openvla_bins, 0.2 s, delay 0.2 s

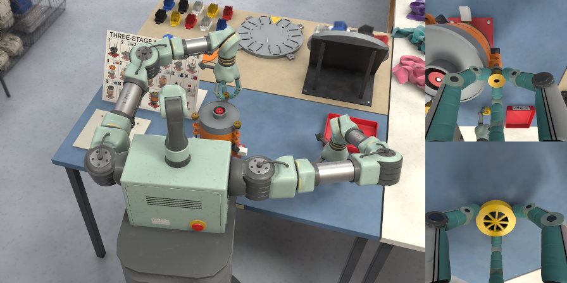R 437 114 1792, 0 68 74, 100 -5 5, 52, tips 0 -35 145, 29 18 145, -29 18 145. L 49 -171 1748, 0 68 74, -24 -71 66, 19, tips 0 18 145, 15 -8 145, -16 -7 145. Base. Camera 2211, 0 -68 -74

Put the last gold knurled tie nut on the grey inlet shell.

128 128 128 128 128 128 68 128 128 128 128 128 128 128 128 128 128 129 128 128 185 191 7 128 128 128 128 128 128 128 128 128 128 128 128
